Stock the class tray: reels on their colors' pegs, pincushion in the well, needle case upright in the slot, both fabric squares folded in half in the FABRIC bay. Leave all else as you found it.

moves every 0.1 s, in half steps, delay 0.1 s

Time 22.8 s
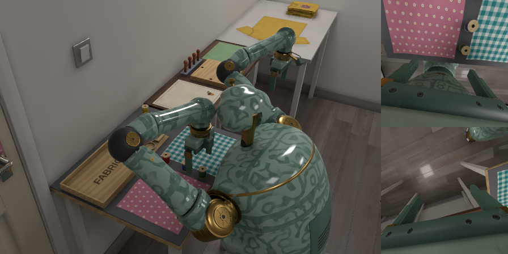C538 R596710596500600501443501418110e536675560 L509720480500600500557500582110e459658428

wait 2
Re500500500 L500502500e500496502
R500502500e500500498 Le500492502
Re500498498 Le500488502
R502500498e500498496 Le500486502
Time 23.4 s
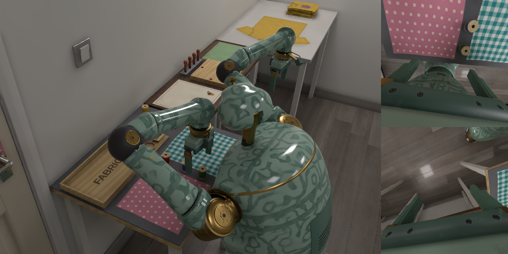C538 R596710596500600501443501418110e536675560 L509720480500600500557500582110e459656429

Re501496494 Le500484502
Re501496494 L502500498e502484502
Re501496494 Le502486500
R500498500e502496496 L502500498e502490500
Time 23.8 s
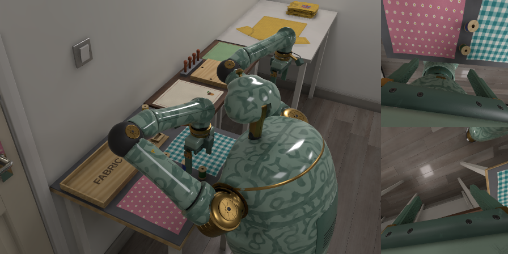C538 R596710596500600501443501418110e537674558 L509720480500600500557500582110e460653429

Re502496498 Le502492500
hold
R502498498
L500498500
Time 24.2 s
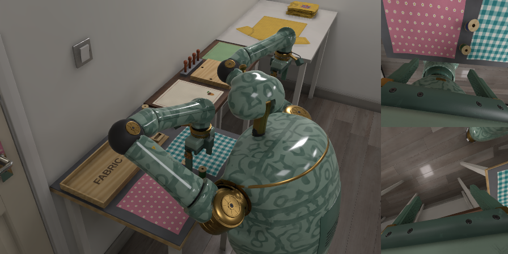C538 R596710596500600500443501418110e537674558 L509720480500600500557500582110e460652429

hold
hold
hold
B503501506
B508504515
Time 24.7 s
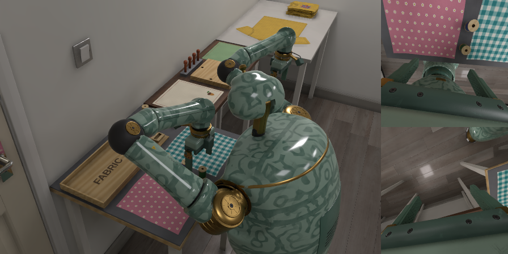C538 R596710596500600500444501417110e536673558 L509720480500600500557500582110e459652428

B512507524
B515509530
B517509532
B516508531
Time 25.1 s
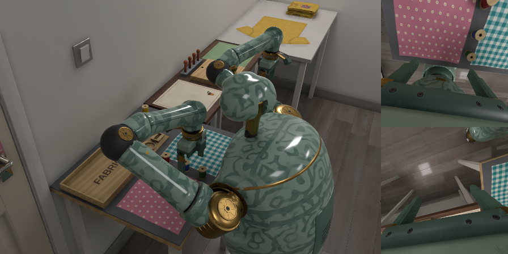C538 R580710597500600500449500414110e524673555 L501720476500600500552500586110e455652421

B513507526
B508505517
hold
hold
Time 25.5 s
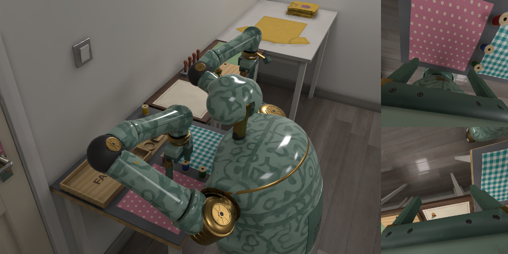C538 R560710597500600501456501410110e508673551 L491720470500600501545499589110e450652412

hold
hold
hold
hold
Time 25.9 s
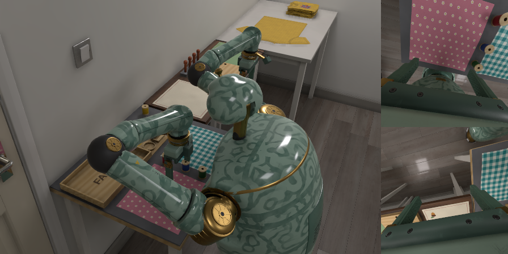C538 R561710597500600501456501410110e508673551 L492720470500600500545499589110e450652412

hold
R502498500
R508496499500506498500
R518494500501514494500
R530490501503522488500
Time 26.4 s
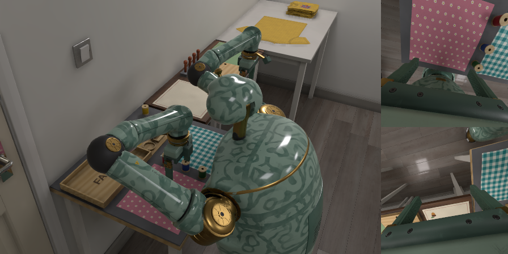C538 R562709597501600501453501412110e509674552 L492720470500600500545500589110e450652412

R540484502504530484500
R550478501506538479500
R558470499510546473500
R564460496515554468500
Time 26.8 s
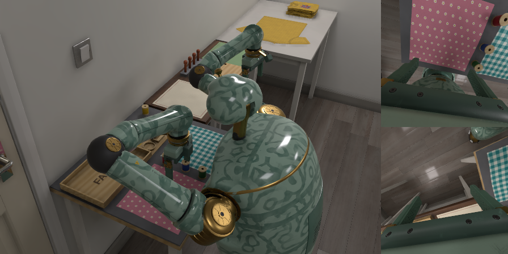C538 R570706598513599502436510423110e510679555 L492720470500600501545500589110e450652412

R566452494519560464500
R565440490524566458500e525556532
R561428486532568453500
R550416481539570448500
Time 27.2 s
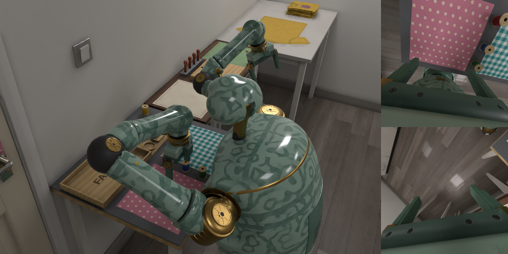C538 R585694596544590504416543467110e516693564 L492720470500600500545500589110e450652412

R536404479549572441500
R516396476558570434500e553574531
R491392473568564427500e561574527
R463394471577556421500e571574526
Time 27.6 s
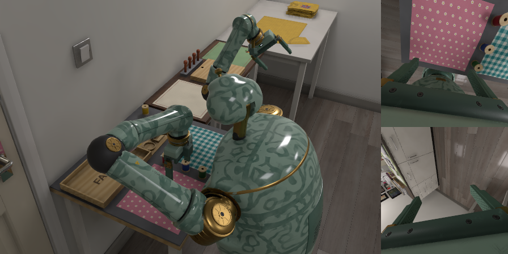C538 R591673591580559501443576532110e528709571 L492720470500600501545500589110e450652412

R435404474587544416500e580572523
R407420476592530409500e588566520
R383442477593516403500e594556515
R365468472591500403500
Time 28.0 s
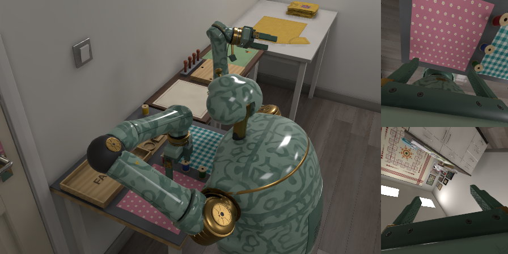C538 R574654586600500494505550586110e546723575 L492720470500600501545499589110e450652412

R357494455586490406500
R364514418576492415500
R383526366574502435500e541490510
R411536319573516467500e509470513
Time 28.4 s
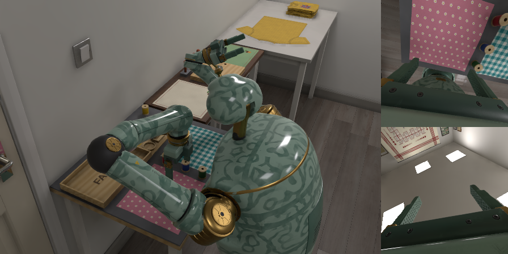C538 R544654572581445480512482598110e560725577 L492720470500600500545500589110e450652412

R444550302572528501500e483458514
R466570308569532526500e471452513
R476590329566530544500e465450511
R479608355563526556500e463448507
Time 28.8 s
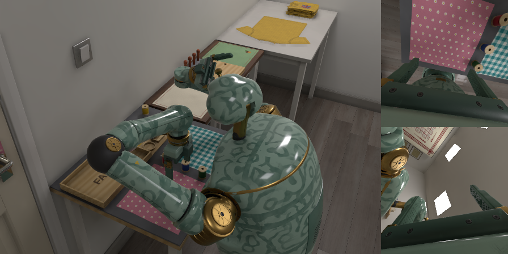C538 R533665537574461445526442577110e556719579 L492720470500600500545500589110e450652412

R478620388562518563500e469444507
R472628418560512567500e472440505
R465628449559506571500e476440504
R458622478557498571500e478440502
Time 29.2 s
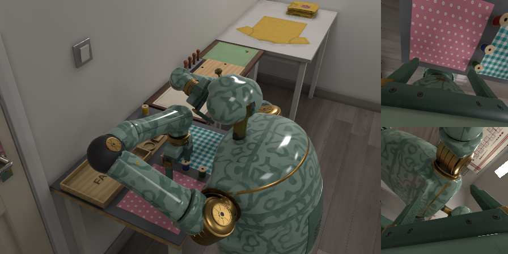C538 R527693510568529433566436538110e547705580 L492720470500600500545500589110e450652412

R452610502555492569500e482440500
R446594521552486565500e488442499
R443578535550482562500e490444497
R440560546548480558500e494448497
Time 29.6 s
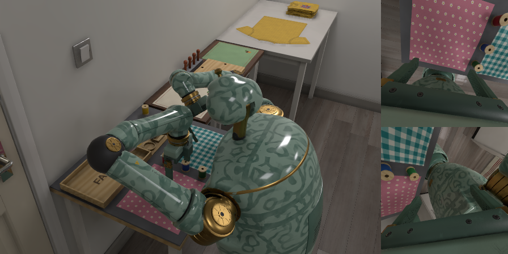C538 R518714511548575455588459525110e545696580 L492720470500600500545500589110e450652412

R441542552547478552500e496452496
R443526554544476546500e497452494
R446514551540476540500
R452504547537478535500
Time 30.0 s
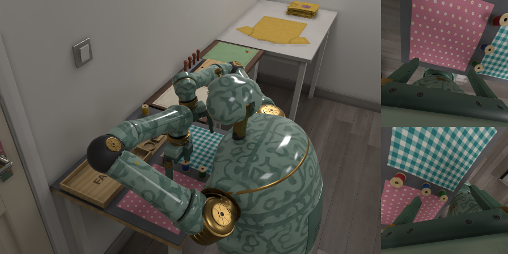C538 R504725523515599494594487532110e544683579 L492720470500600500545500589110e450652412

R456498542533480531500
R461492538530484525500
R471488531526486520500
R476488524520488516500
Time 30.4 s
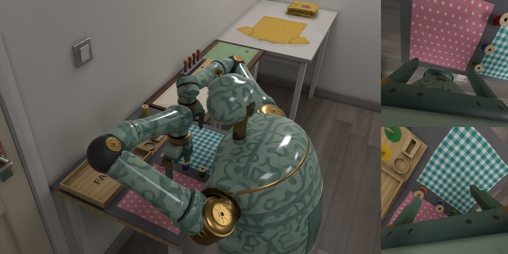C538 R495725531496599516591497542110e544679578 L492720470500600500545500589110e450652412

R484490518515492513500
R491492511511494507500
R494494505
R498498500
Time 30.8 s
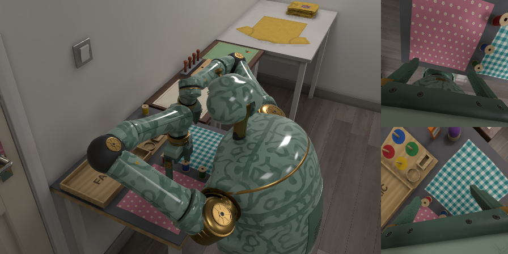C538 R491723536485595527588500548110e544675577 L492720470500600500545500589110e450652412

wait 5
R502498498
hold
hold
hold
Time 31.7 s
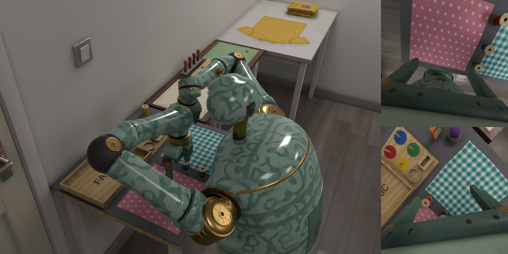C538 R491723536485595527588500548110e544675577 L492720470500600500545500589110e450652412

R500500498500498500460 L496500496500506500460
R498502496500498500460 L489500491500514500460
R495506492500496500460 L478502482500528500460
R493508489500492500478 L468504475500542500461
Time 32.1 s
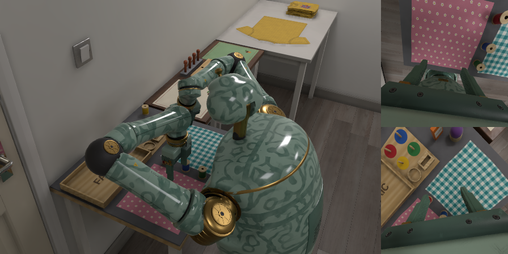C538 R491723535485595527587500550059e543676577 L489720468500600501555499584066e448654409

R489512485500490500500 L459506470500550500500
R484514481500488500500 L455506468500556500500
R480518478500484500500 L453504466500558500500
R477520474500482502500 L452506464498560500500e477552452
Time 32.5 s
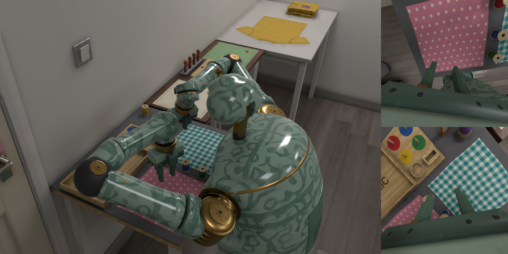C538 R488726532483595526583499556048e540677576 L481721462501600501581499559036e443661402

R477524470498480502500 L453506466498560502500
R475526468498478500500 L453506466500558502500
R475524470500480500500 L453506466500558500500
R475522472500482502500 L453506466498560500500
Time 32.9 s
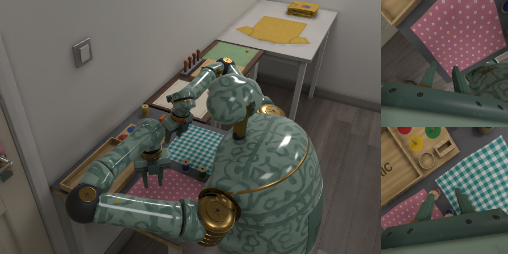C538 R482732525479595522572500570048e532680573 L469723454501600501599499513036e439674388

R480518478500484502500 L453506466498560500500
R484516481500486502500 L453504466500558500500
R488512483500490500500 L457504468500552500500
R491508487500492500500 L465504473498546502500e501532472
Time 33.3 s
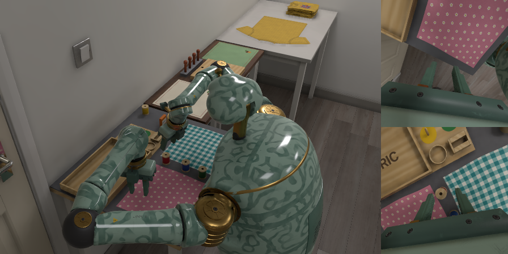C538 R478736521476595520565500576048e529682572 L460724448501600501597499475036e439681380

R493506493500494500500 L476504482498534502500
R496504496500496502500 L485502489500520500500
L493500495500508500500
R502498498
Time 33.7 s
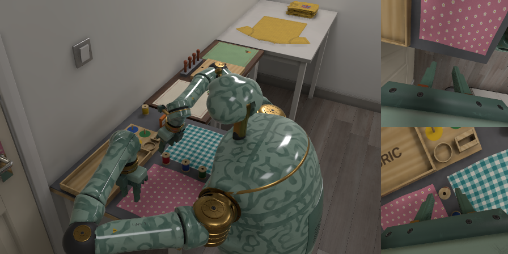C538 R476737519475595520562500579048e527683571 L455725444500600500589500454036e440686375

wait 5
L502498500
hold
hold
R498510500
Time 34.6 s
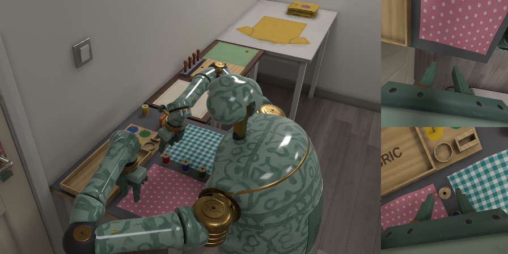C538 R476737519475595519562500579048e527683571 L455725444500600500589500454036e439686375

R496520500
R496534498
R496542498
R498544500
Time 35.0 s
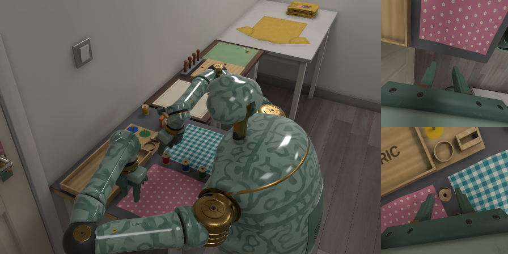C538 R475743519475595520562500579048e526687571 L455725444500600500589500454036e439686376

R500540500
R502532500500500500500
R502522498
R502512498
